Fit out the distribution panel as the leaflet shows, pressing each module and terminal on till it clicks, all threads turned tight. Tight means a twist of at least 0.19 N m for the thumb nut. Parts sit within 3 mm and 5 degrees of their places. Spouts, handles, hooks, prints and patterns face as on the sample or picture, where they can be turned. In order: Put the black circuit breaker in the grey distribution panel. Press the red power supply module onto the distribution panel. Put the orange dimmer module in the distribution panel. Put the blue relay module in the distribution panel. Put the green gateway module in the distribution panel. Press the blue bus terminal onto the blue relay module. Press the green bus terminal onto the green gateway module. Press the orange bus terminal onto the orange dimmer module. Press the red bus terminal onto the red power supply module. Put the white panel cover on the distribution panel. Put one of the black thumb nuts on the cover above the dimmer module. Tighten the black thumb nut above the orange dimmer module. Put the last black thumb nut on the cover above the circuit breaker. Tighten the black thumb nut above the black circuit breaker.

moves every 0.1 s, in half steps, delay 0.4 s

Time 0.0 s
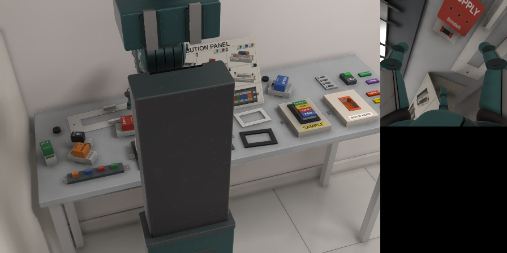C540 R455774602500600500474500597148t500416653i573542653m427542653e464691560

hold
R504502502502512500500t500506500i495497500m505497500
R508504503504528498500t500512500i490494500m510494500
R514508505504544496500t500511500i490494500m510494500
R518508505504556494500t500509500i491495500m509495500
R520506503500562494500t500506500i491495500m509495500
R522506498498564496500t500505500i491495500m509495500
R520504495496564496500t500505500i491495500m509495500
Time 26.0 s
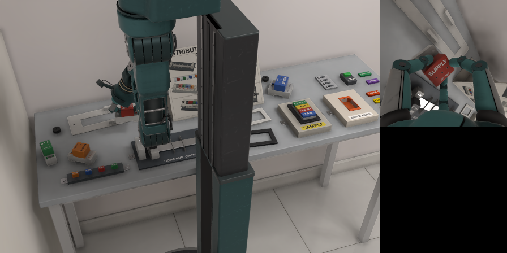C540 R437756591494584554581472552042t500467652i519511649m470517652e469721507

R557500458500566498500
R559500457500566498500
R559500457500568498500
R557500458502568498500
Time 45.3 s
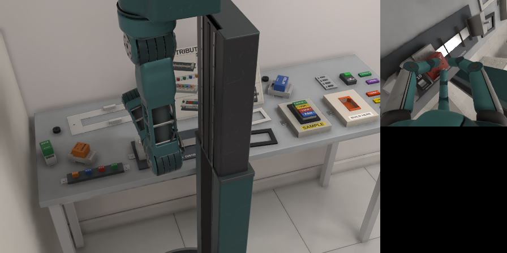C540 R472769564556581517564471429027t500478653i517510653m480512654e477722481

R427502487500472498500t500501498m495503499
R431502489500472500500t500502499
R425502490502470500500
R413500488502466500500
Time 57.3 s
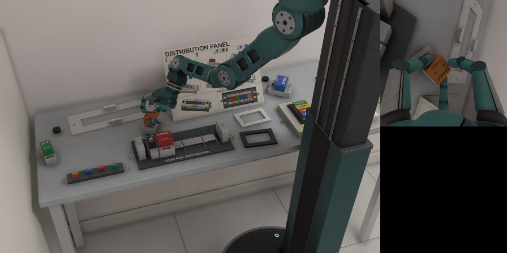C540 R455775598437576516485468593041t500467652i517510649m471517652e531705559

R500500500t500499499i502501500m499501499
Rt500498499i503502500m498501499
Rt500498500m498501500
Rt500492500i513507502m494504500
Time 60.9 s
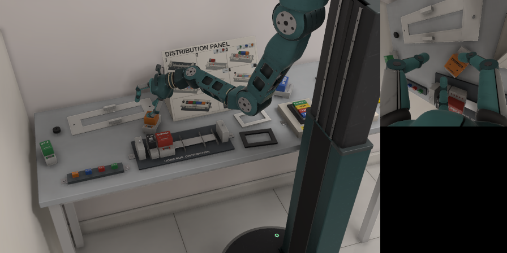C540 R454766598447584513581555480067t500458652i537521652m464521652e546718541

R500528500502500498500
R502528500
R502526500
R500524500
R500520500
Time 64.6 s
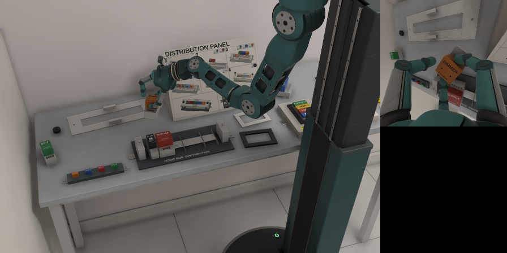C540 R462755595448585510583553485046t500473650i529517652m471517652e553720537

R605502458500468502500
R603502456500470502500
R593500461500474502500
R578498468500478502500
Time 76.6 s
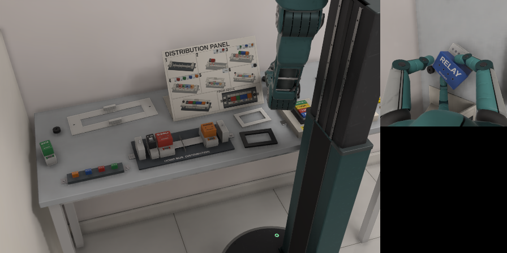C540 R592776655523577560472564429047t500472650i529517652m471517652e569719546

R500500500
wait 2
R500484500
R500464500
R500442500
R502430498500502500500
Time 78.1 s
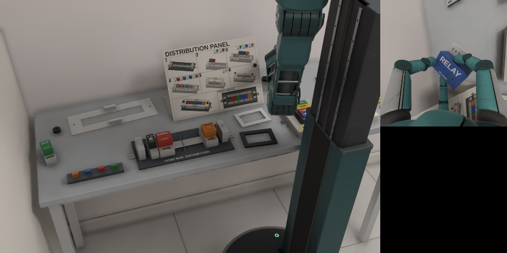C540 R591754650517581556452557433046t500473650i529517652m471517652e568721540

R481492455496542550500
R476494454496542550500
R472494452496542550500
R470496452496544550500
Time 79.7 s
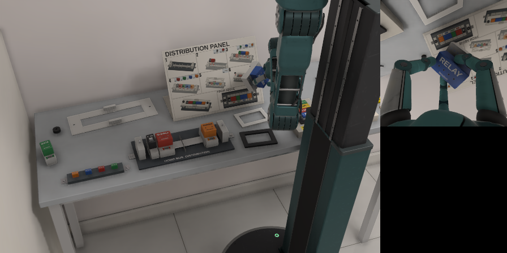C540 R563750614468571563432436537046t500473650i529517652m471517652e566723522

R441500464481544546500
R441500460477544544500
R443502460473544542500
R443502462469542540500
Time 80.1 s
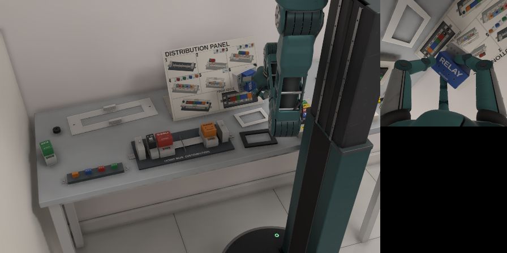C540 R551750606468566568471425559046t500473650i529517652m471517652e567723515

R443500466465540541500
R441498468461538539500
R443498468459536535500
R443498466454532531500
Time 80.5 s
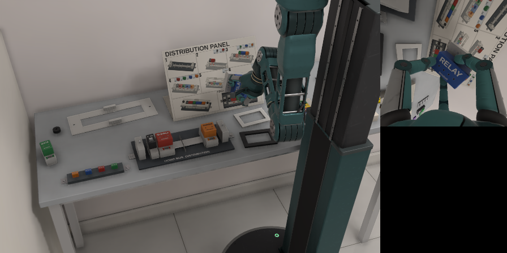C540 R539751599470568567514433573046t500473650i529517652m471517652e568722511

R443500464450530530500
R445502468448528528500
R446504470446526528500
R448500470444524526500
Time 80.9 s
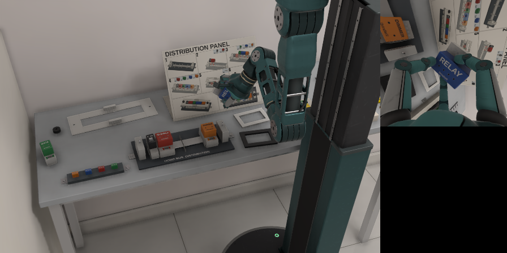C540 R527751592468577556549463579046t500473650i529517652m471517652e568723514

R447500468444524524500
R449500468443522522500
R449506468441524520500
R449508468441524520500
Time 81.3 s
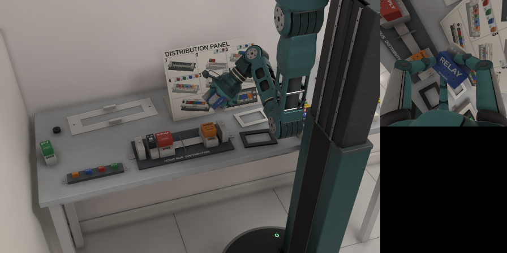C540 R515752584460586532567504574046t500473650i529517652m471517652e567723519

R450512470443524520500
R452514472445524520500
R462518479459518515500
R479524486477510508500
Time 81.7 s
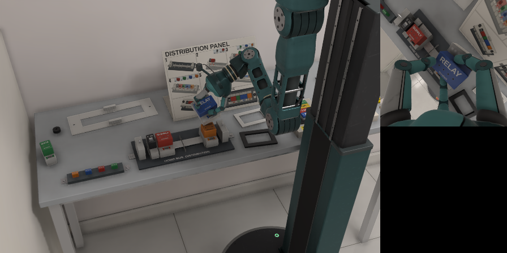C540 R504752577450586504575541552046t500473650i529517652m471517652e566723523

R491520493490504503500
hold
hold
hold
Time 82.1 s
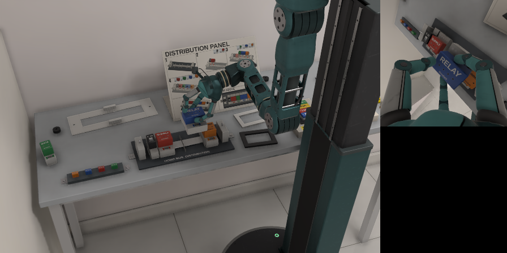C540 R495756572439577484574564523046t500473650i529517652m471517652e565723523

hold
R502504502500500498500
R504508502
R502516500500500498500
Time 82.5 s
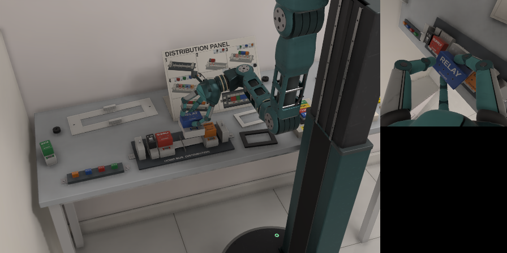C540 R494757571438576482573565521046t500473650i529517652m471517652e566723523

R500524500
R500534500
R500540500
R502538500
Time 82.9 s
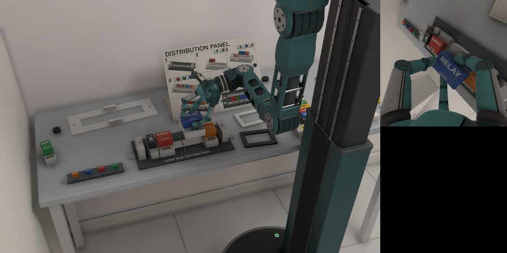C540 R495759571438577482574564521046t500473650i529517652m471517652e565723523

R502532500
R500524500
R500518500
R500516500
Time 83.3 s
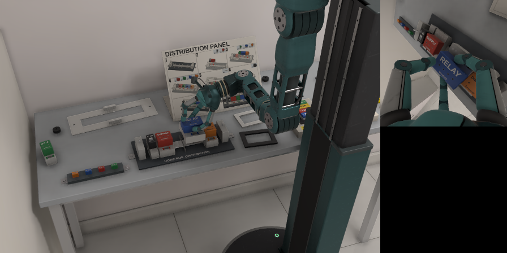C540 R494766571439577482574564521046t500473650i529517652m471517652e565723524

R500516500
R500518500
R500516500
R500516500
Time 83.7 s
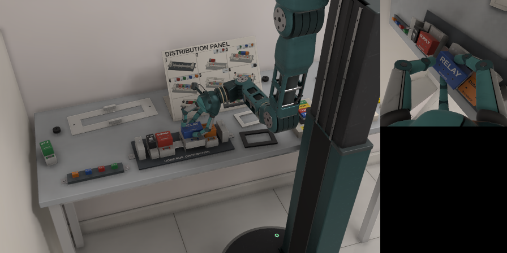C540 R494771571439577482574564521046t500473650i529517652m471517652e565723525

R500520500
R500526500
R500528500
R500528500
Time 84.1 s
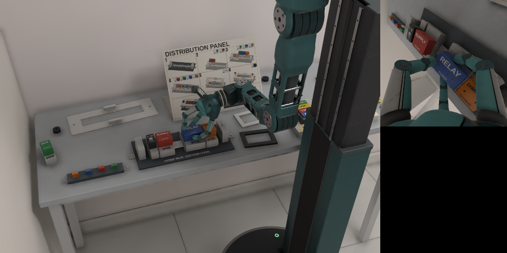C540 R494774571438577482574564521046t500473650i529517652m471517652e565723525

hold
hold
R500516502
R502508502
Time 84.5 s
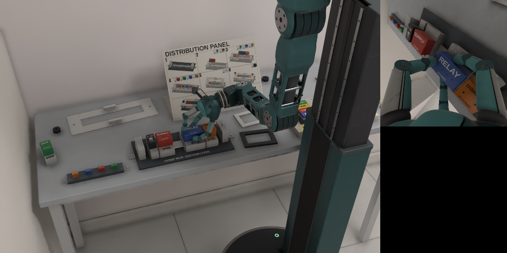C540 R494775571438576482573565521045t500473650i528516651m471517651e564723526

R500500500
R500494500t500499500
Rt500497501i494497499m506496499
R502496502t500492502i500500501m501499500
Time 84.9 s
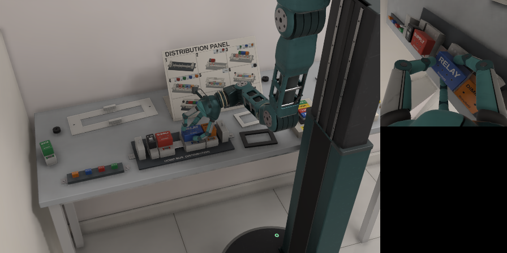C540 R494775571438577482574564521045t500473650i528516651m471517651e564723526

R502498500t500490503i504502501m497501501
Ri504502500
R500500500t500496501i504502500m497502500
Rm498501500
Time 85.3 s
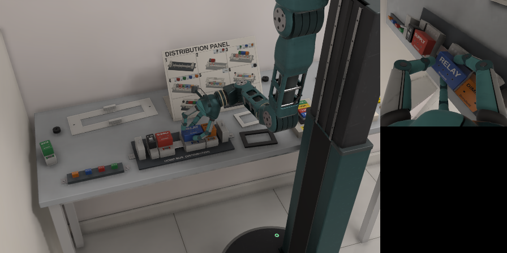C540 R494774571439577482574564520049t500470651i529517652m470517652e565723525

Ri501500500m499500500
R500498500
R500486500
R500472500t500497500i502501500m498501500
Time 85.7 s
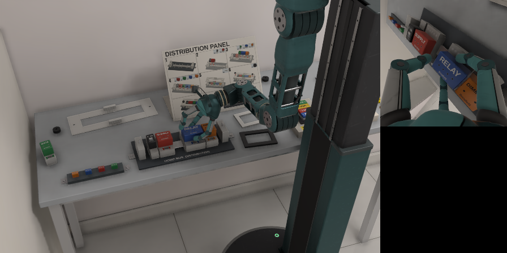C540 R495774571439577483574564521059t500463653i533519652m467519653e565723525

R498460506500498500500t500496500i503502500m497502500
R493454519500494502500
R482468550498486504500
R471490574498478504500
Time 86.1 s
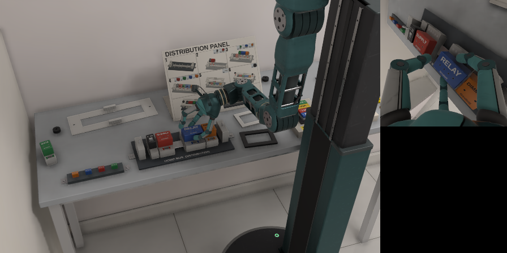C540 R494771571439577483574564521060t500462653i533519652m467519653e565723524

R468500583498478504500
R473500572498482504500
R482500550498488502500
R488498531500492502500
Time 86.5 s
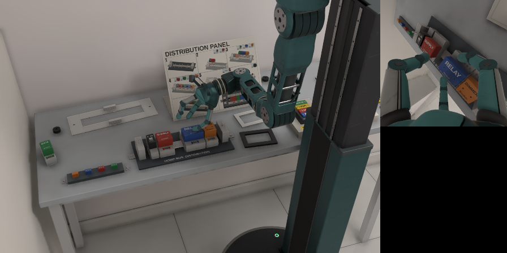C540 R492765579439576477571565527066t500459653i536521652m464521653e561721537

R495498512
hold
hold
hold
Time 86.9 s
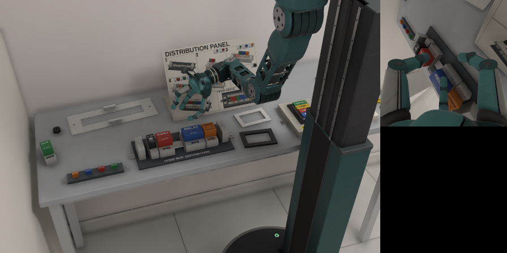C540 R487765591440574470566567533067t500459653i536521652m464521653e555715554

hold
B504500500
B512500500
B521500500
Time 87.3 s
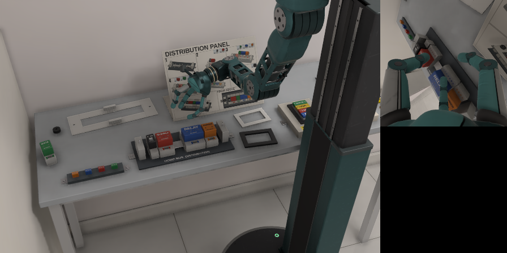C540 R487765591440574470566567534067t500459653i536521652m464521653e554715555

B530500500
B538500500
B546500500
B553500501
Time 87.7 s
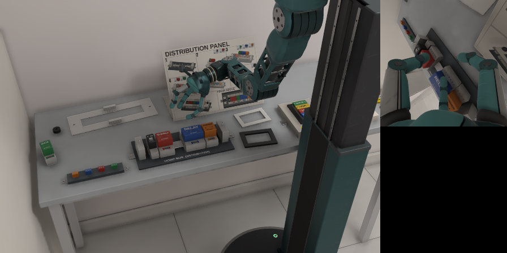C540 R484764591440574470566568533067t500459653i536521652m464521653e550715554

B559500501
B564500501
B568500501
B572500501
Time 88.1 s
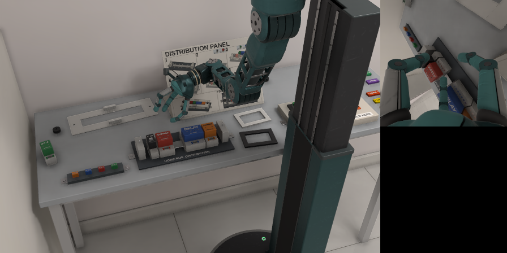C540 R466765586440574470566567533067t500459653i536521652m464521653e533715549

B574500501
B575500501
B575500501
B574500500
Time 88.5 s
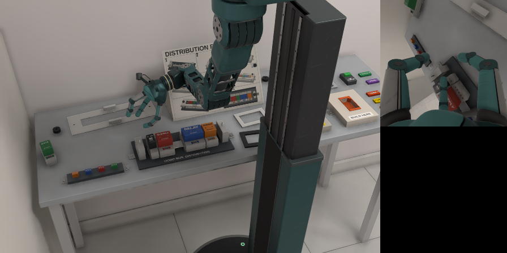C540 R440765578440574470566567534067t500459653i536521652m464521653e507715541

B572500500
B568500501
B564500501
B559500501
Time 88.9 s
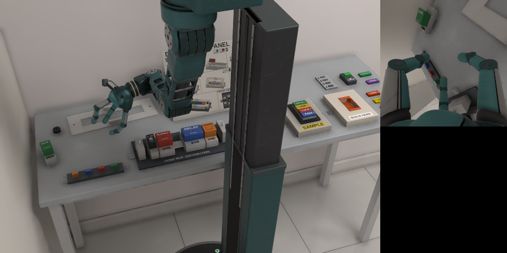C540 R410765569440574470566567534067t500459653i536521652m464521653e477715533

B553500500
B546500500
B538500500
B530500500
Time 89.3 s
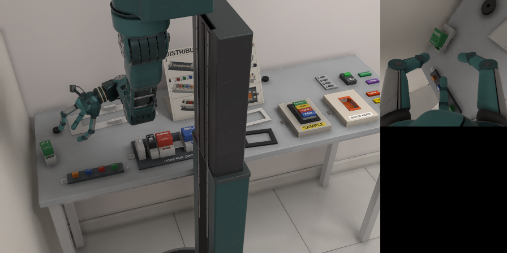C540 R384765561440574470566567534067t500459653i536521652m464521653e451715525

B521500501
B513500500
hold
hold
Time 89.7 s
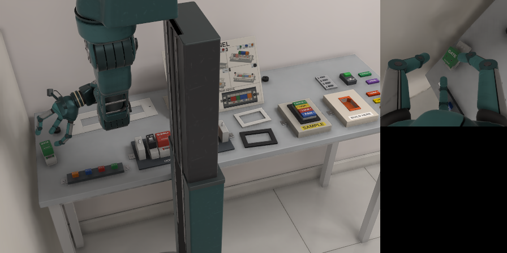C540 R368765557440574470566567534067t500459653i536521652m464521653e436715521

hold
hold
hold
hold
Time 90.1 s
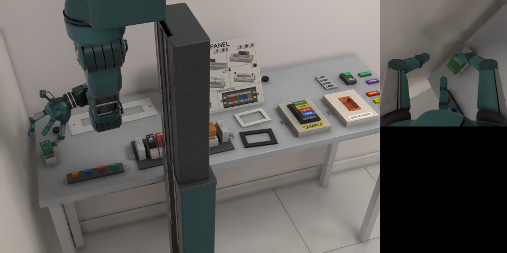C540 R365765556440574469566567534067t500459653i536521652m464521653e432715520

R494512498
R490522499
R488528501
R488530501
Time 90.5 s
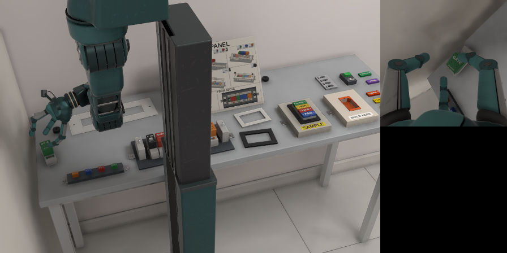C540 R365765556440574469566567534067t500459653i536521652m464521653e433715520

R492530501
R496528500
R500524502
R502522500500500498500
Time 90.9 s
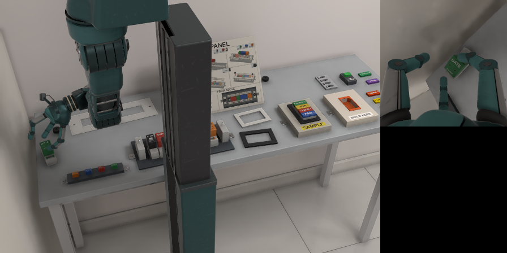C540 R363770556440574469566567534067t500459653i536521652m464521653e431713523

hold
hold
hold
hold
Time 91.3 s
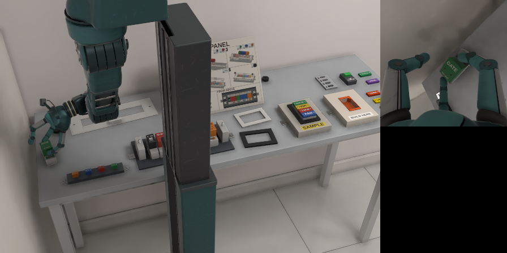C540 R363775556440574469566567534067t500459653i536521652m464521653e429711527

Rt500506500i496497500m504497500
hold
Rt500506500m504497500
Rt500505500i496497500m504497500
Ri496497500m504497500
Rt500501500i499499500m501499500
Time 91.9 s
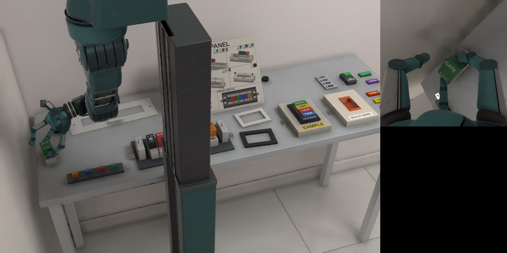C540 R363776556441574469566567534062t500461653i535520652m465520653e429710527

Rt500504499i496498499m504497499
Rt500507497i492495497m509495497
Rt500509497i489494496m511493496
hold
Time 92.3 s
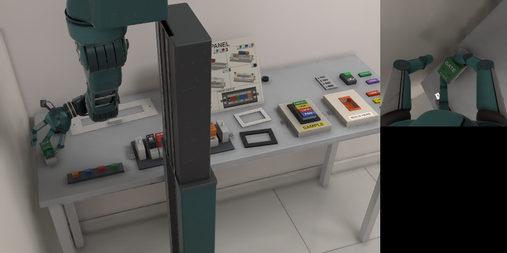C540 R363776556441574469566567534052t500467653i531518653m470518653e429710527

R500500500t500502499
Rt500493503i498499501m502499501
Rt500492503i497499501
Rt500498501i497498499m503498499
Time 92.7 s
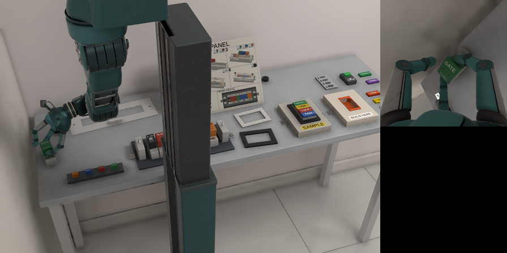C540 R363776556441574469566567534044t500476650i529517652m471517652e429710527

Rt500506498i492496497m508495497
Rt500510497i488493495m512493495
hold
hold
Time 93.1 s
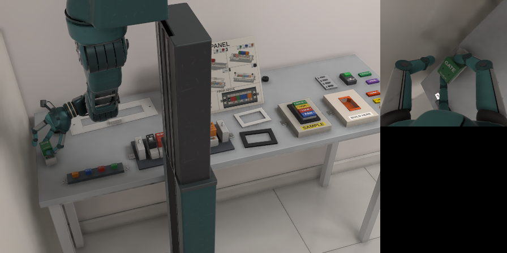C540 R363776556441574469566567534050t500470652i530517653m470517653e429710527

Rt500491502i496498500m503498500
Rt500491503
Rt500498501m504498499
Rt500507499i492495497m509495497
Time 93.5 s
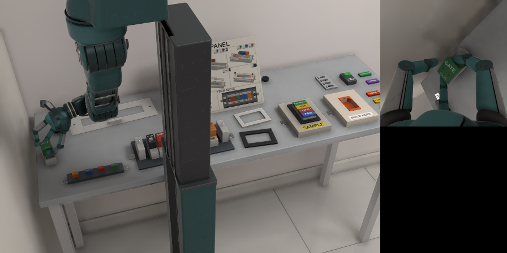C540 R363776556441574469566567534042t500479650i529517652m471517652e429710527

Rt500510497i488493495m513493495
hold
Rm512493496
Rt500501500i489494496
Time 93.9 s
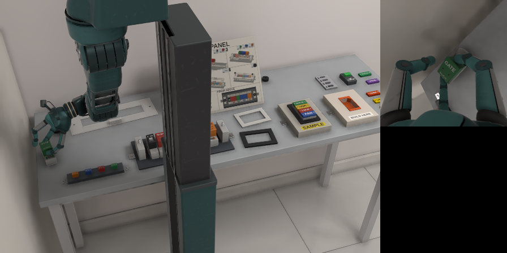C540 R363776556441574469566567534046t500475651i530517653m471517653e429710527

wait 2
R500482500t500490503i496497500m504498500
R500462500i495497500m505497500
R500438498i494496500m506496500
R502422498i492496499m508496499
